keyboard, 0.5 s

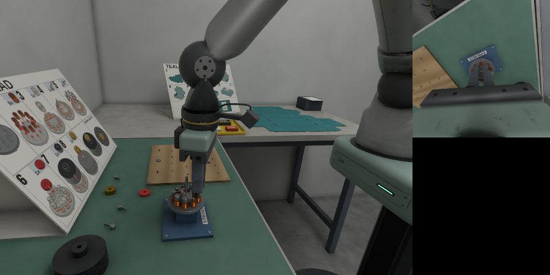R -5 246 391, 0 100 0, -18 0 -98, 9. Base. Camera 1133, 1 35 94, 100 -4 0

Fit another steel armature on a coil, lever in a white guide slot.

> f4 x2
